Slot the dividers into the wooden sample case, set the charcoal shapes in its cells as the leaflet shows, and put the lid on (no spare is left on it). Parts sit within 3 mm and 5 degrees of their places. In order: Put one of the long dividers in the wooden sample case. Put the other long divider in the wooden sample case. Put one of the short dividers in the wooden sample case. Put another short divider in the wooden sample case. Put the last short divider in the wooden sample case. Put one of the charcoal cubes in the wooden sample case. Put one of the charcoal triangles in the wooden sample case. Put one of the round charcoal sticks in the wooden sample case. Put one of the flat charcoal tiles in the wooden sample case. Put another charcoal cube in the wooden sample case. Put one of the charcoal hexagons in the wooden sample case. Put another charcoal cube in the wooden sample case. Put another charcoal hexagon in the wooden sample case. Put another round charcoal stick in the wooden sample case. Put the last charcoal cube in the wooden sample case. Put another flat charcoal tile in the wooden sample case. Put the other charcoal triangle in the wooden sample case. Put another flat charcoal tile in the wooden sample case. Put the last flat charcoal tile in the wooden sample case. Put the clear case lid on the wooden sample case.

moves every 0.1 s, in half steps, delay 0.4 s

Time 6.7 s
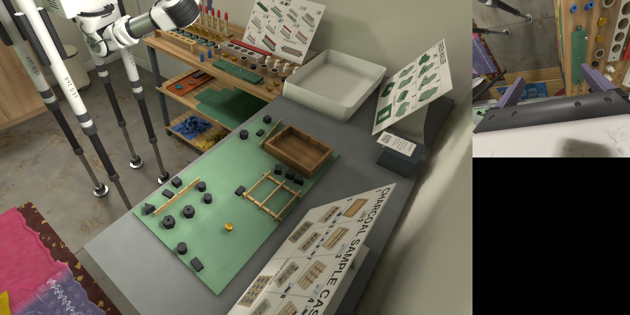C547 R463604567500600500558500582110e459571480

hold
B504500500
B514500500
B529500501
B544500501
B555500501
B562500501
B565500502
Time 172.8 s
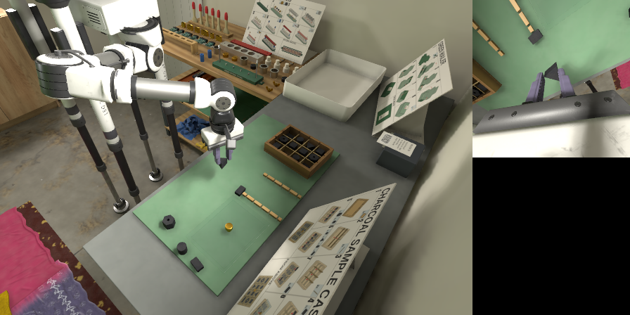C547 R495651398500600500414500450028e403579392

R604500557500486498500
R602500557500486498500
R602502555499484498500
R595514551498486500500
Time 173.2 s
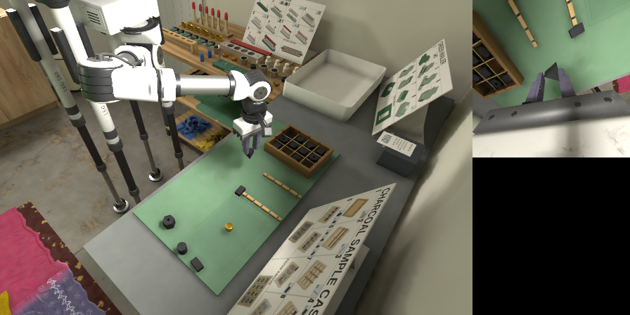C547 R517651410500600500419500441028e426580389

R580530544500488500500
R557540530500490498500
R535540518500494498500
R517530508500496498500
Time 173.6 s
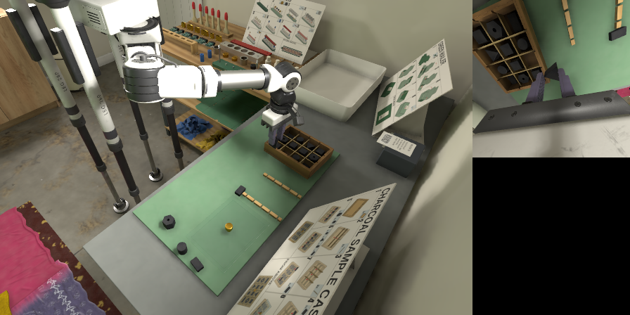C547 R538652421500600500426500433028e449582392

hold
hold
hold
R500500500
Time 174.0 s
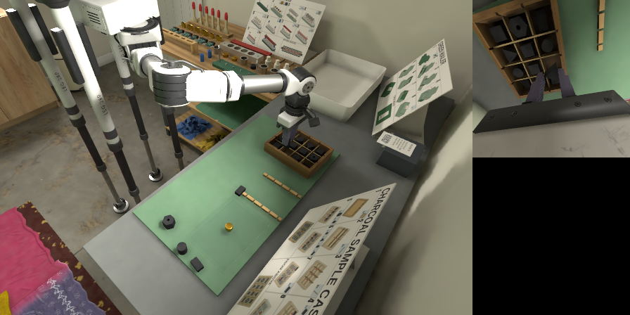C547 R548659427500600501430500429028e463587396

R500508500
R500522500500502500500
R498532501
R498534501
R500530500
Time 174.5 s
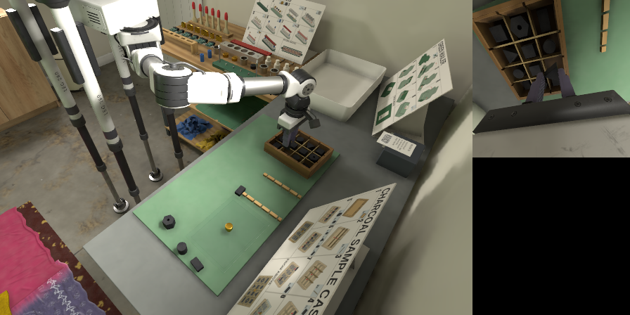C547 R549660427500600501430501428028e463588396

R500524498
R499518498
R498510500
R500506500
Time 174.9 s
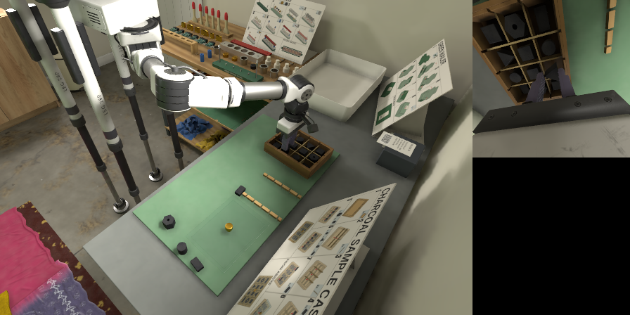C547 R548666427500600501430501429028e464590396

R500502500
hold
hold
hold
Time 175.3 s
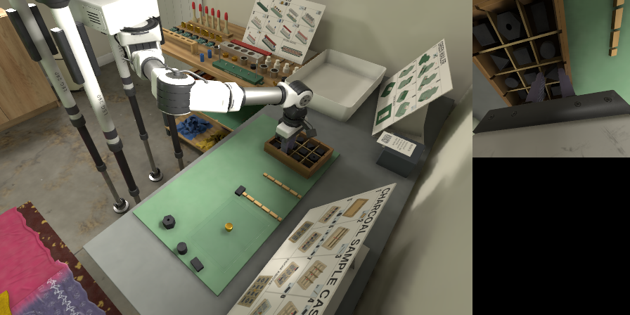C547 R548670427500600501430501429028e464592396

R500500500500500500503
hold
hold
hold
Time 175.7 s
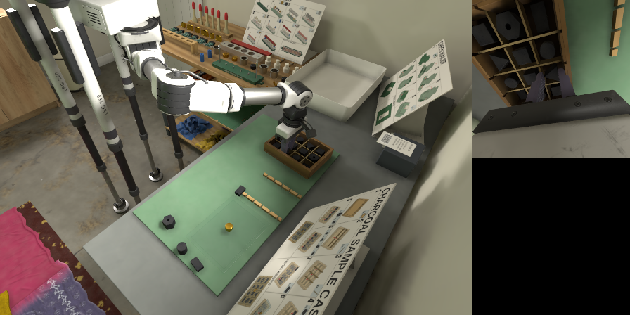C547 R548670427501600501430501429028e464592396

hold
hold
R500484500
R499466498
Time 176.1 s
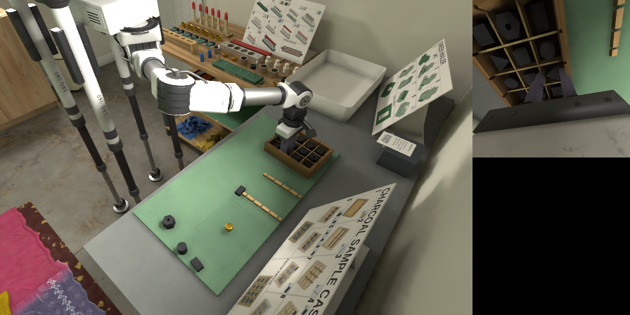C547 R548670427501600501430501429031e464592396

R491450486e482478496
R477446468e466480488
R460452441500502500500
R443466419
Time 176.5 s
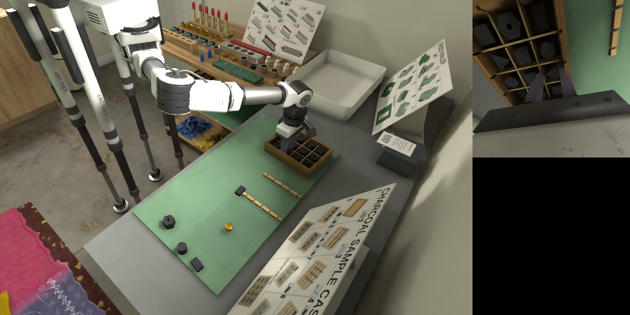C547 R548668427501600501430501429031e464592396

R436484407500502500500
R432496404500502502500
R433500402500504502500
R431500401
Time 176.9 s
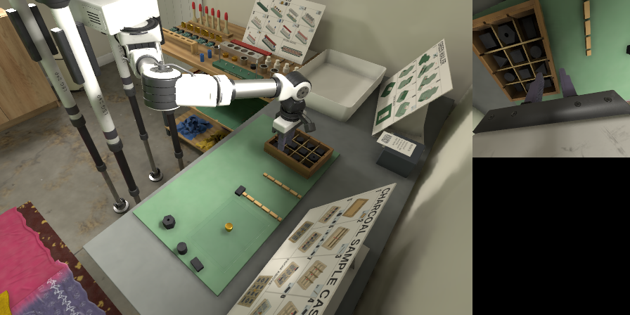C547 R542658419501600501429501430031e457587394

R430500403500502500500
R432500404500502500500
R433500402
R433500402500502500500
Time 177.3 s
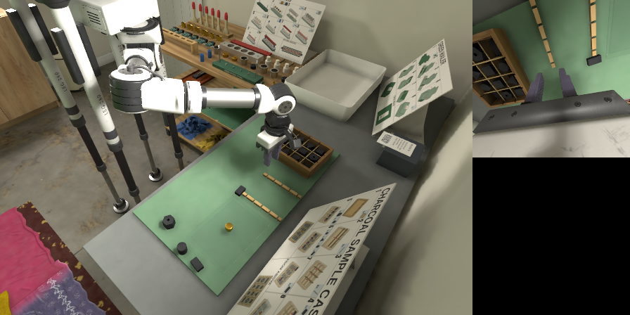C547 R529657399500600500428501431031e441586389

R432500404
R432500404500504500500
R433500402
R433502402
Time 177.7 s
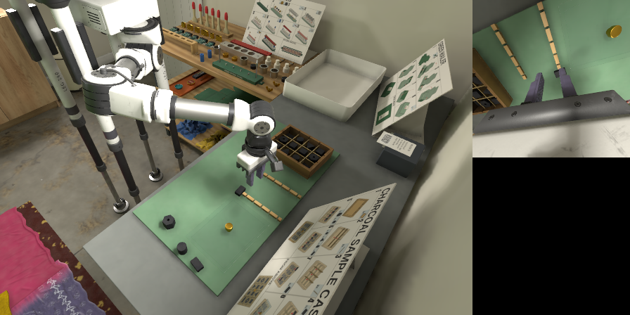C547 R515657379501600501427501432031e426587387

R432502404498502501500
R432500404
R432500404500502500500
R434504406500502500500
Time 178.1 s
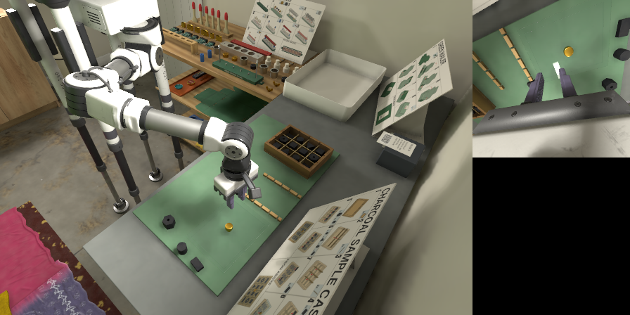C547 R501657359501600501426501433031e416588387

R440516416
R451526429498502500500
R466534451
R480534471
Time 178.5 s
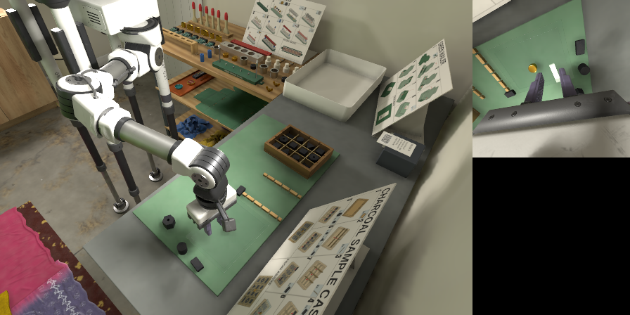C547 R488657340501600501425501434031e411590387

R491524486
R497510495500502502500
hold
hold
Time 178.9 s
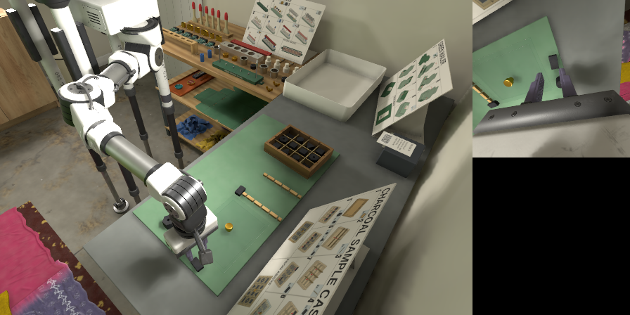C547 R478662327501600501424501435031e410595387

R500514500
R500530500498500500500
R500544500
R500542500
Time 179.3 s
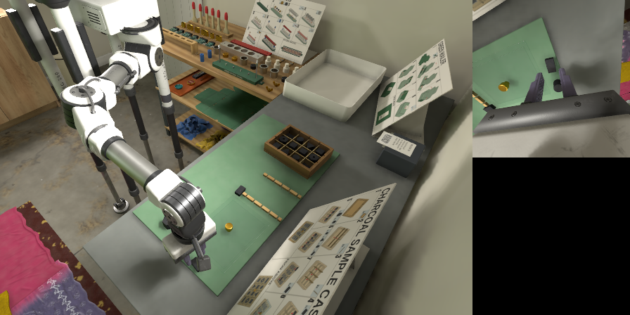C547 R478665326500600501424501436031e411597386

R500534498
R500526500
hold
hold
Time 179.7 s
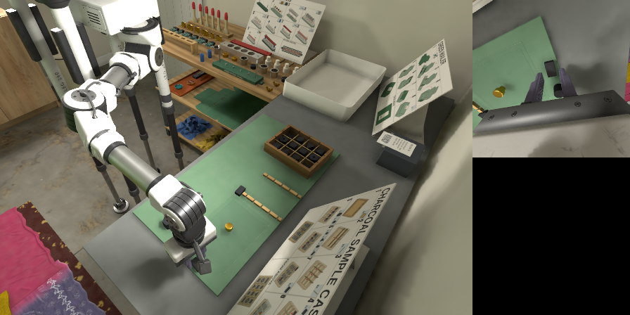C547 R478671326500600500424500436031e410599386

R500500500
hold
R500500500500500500487
hold
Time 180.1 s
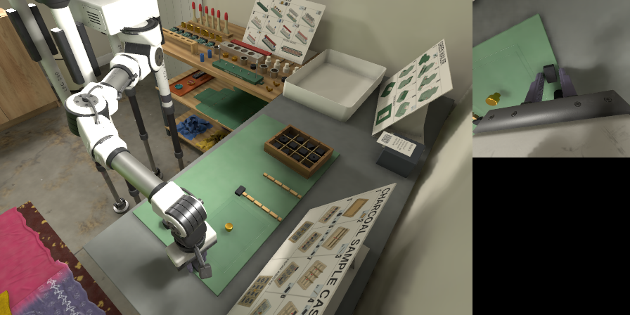C547 R478675326501600500424500436031e411602386

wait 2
R500498500
R500484500
R500464500
R500444500
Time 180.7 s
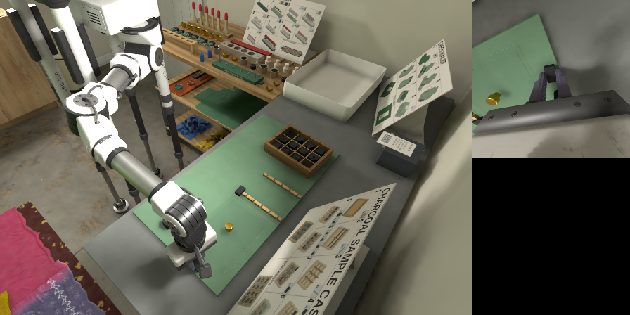C547 R478675326501600500424500436019e411602386

R503434503
R519428517
R538432538502498500500
R560450559
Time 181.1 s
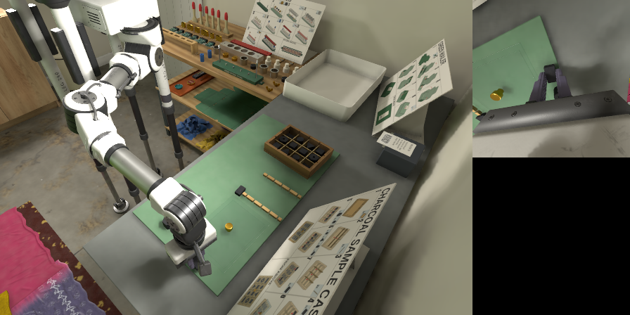C547 R478670326501600500424500436019e411600386

R573472573500498500500
R582490579500498500500
R583498581500496500500
R583500581
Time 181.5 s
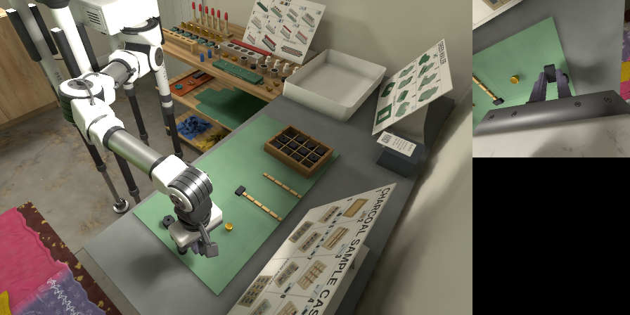C547 R483657331500600500424500435019e411593387

R582500581
R582500581502498499500
R583502583e553504500
R583500581500496500500e561504502
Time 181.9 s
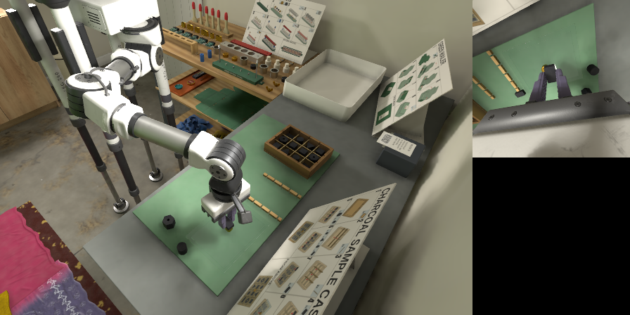C547 R499654347500600500425500433019e416589387

R583500583
R582500581500498500500
R582502581
R582500581500498498500
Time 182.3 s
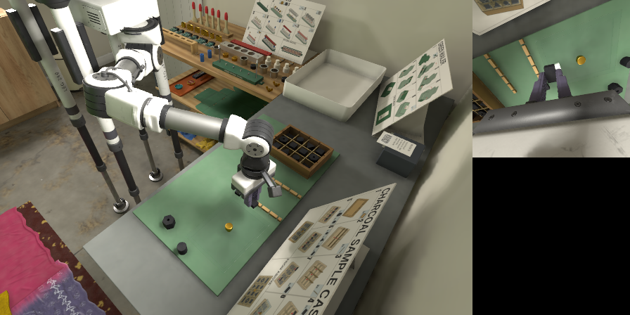C547 R516654364501600501426501433019e426588387

R582500581500496500500
R582500581
R582500581500498500500
R582502581500498498500
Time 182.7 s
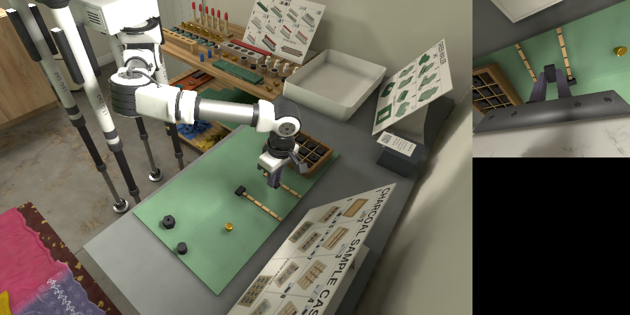C547 R533655380500600500427500432019e440588388

R578508578
R566522567500498500500
R553532554500498500500
R535536535
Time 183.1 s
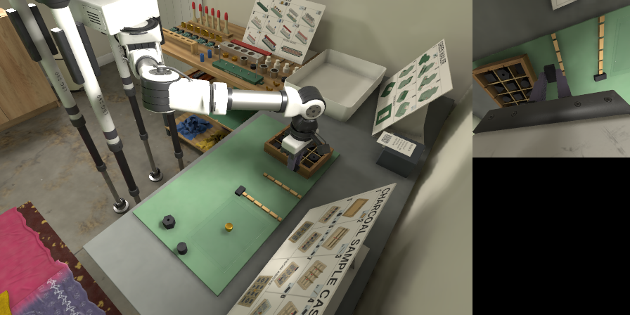C547 R549654397500600500429500430019e456588393

R522534522
R508522508
R503508503
hold
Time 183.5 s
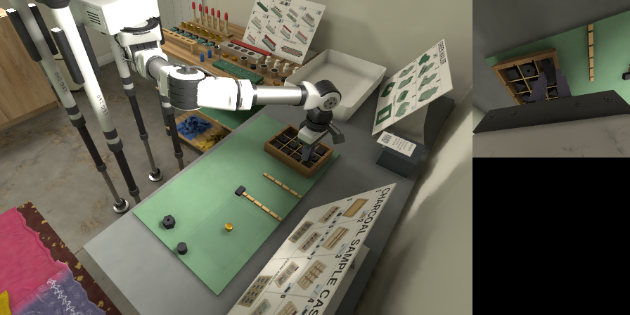C547 R562659410500600501430500429019e471591400

hold
R498516500500498500500
R496532499
R498538500
R500528500
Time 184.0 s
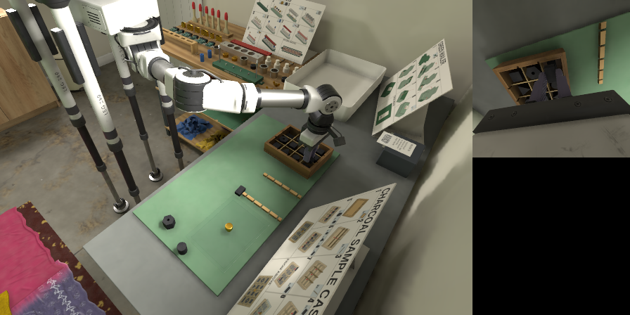C547 R564663411500600501429501429019e474594401

R500516500
hold
hold
hold
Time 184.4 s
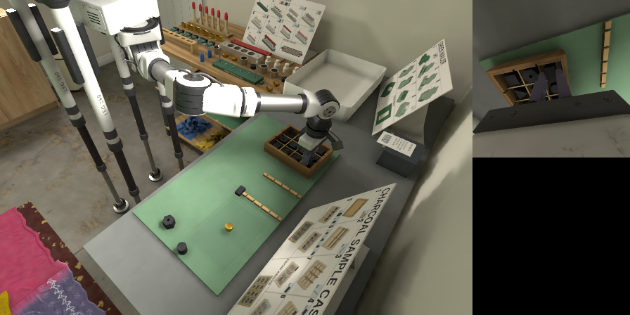C547 R563668411500600501430501429019e474596401

hold
R500500500500500500503
hold
hold
